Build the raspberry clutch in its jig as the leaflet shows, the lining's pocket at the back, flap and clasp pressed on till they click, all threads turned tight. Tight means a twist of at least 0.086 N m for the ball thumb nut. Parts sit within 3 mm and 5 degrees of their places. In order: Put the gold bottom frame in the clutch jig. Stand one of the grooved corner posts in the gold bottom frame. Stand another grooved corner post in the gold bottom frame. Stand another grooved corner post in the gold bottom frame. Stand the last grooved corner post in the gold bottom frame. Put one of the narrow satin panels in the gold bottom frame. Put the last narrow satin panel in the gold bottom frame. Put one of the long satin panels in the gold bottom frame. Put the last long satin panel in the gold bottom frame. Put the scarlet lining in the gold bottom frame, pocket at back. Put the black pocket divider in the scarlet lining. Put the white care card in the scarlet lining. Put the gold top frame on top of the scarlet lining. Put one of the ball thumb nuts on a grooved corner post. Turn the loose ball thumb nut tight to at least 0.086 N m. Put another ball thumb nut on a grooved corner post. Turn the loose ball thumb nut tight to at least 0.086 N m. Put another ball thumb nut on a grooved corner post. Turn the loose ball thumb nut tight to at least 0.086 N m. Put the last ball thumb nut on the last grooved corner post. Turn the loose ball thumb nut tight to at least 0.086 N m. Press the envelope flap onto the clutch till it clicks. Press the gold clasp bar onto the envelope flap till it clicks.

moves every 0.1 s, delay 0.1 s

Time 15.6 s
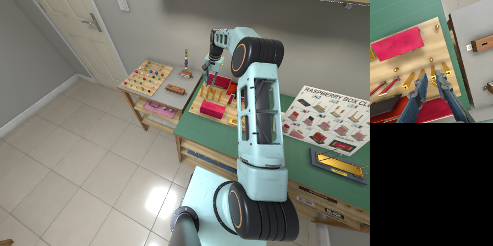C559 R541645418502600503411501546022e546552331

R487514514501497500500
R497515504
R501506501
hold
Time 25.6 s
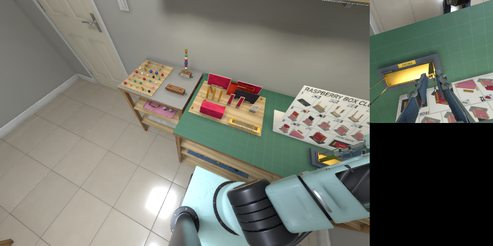C559 R690645300502600504408500540022e612534271

R464475530499489500500
R455490537499485500500
R452498540499484500500
R453500539499485500500
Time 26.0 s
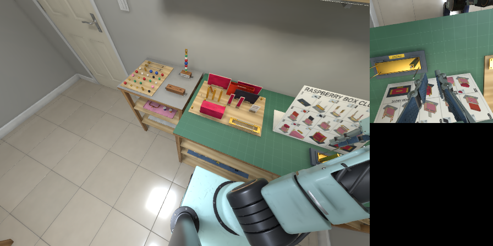C559 R676636311502600504403501526022e603526274

R451502541499485500500
R452502540499486500500
R451501541499485501500
R451501540499485501500
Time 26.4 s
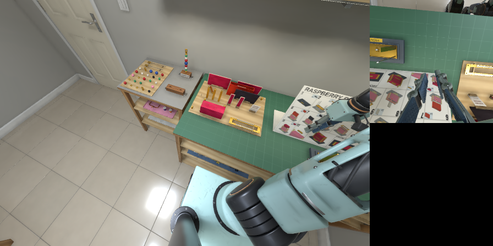C559 R656636328503600503400503504022e594521280

R451502541500485500500
R452502540500485500500
R452501541499485500500
R452501541499485500500
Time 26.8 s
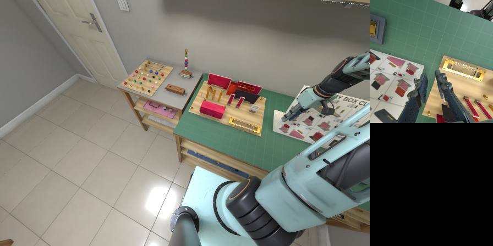C559 R632637348502600502402502478022e585519288

R452501540500485501500
R453502539500485501500
R452502541500485500500
R452501540500485500500
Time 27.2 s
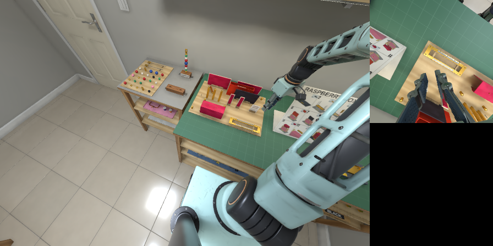C559 R613637364501600502409502459022e580521294

R452501540500485500500
R452501541500486500500
R453502540499486500500
R452501540500485501500
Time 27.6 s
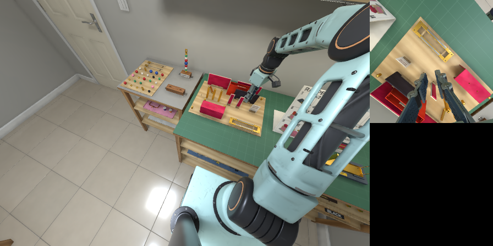C559 R592638381501600501420502440022e575525304

R451501541500485501500
R453501540500485500500
R451502541500485500500
R452502540500485500500
